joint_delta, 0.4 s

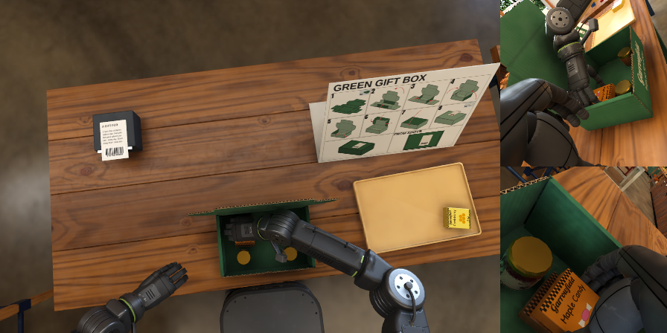R joints 56 15 -75 78 79 -56 -39, 488 68 819, 0 0 -100, 0 100 0, 53, tips 13 7 104, 17 73 105, 4 72 105, -11 71 102, -23 68 92. L joints 50 90 -69 127 108 -33 -40, 388 252 942, 9 -15 -98, -49 85 -18, 52, tips 12 -7 105, 18 -72 105, 4 -72 105, -11 -72 102, -23 -74 92. Torso joints 730. Base. Camera 518 44 1851, 16 -1 -99, -10 -100 0

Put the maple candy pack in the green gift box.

R500500500499500501500512t500493500i500506500m500506500r500507500l500509500 L500500500500500500500501t500500500i500500500m500500500r500500500l500501500
